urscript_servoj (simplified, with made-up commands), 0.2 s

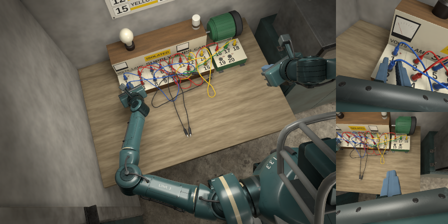R joints 150 25 -105 110 -67 75 64, 401 -41 1260, 53 8 -84, 26 -96 8, 0. L joints 80 60 -100 82 -152 32 75, 658 431 942, 83 16 -54, 19 -98 1, 18. Torso joints 413. Base. Camera 80 329 2051, 34 -3 -94, -30 -95 -8
right: servoj([2.6096, 0.4435, -1.8364, 1.9136, -1.1662, 1.3125, 1.1100])
right: rq_move(255)
left: servoj([1.3940, 1.0543, -1.7490, 1.4335, -2.6597, 0.5653, 1.3144])
left: rq_move(213)
set_torso([0.413])
set_base([0.000, 0.000, 0.0000])

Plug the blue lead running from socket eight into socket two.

left: servoj([1.3975, 1.0549, -1.7509, 1.4336, -2.6504, 0.5662, 1.3088])
left: rq_move(195)
set_base([0.000, 0.000, 0.0003])
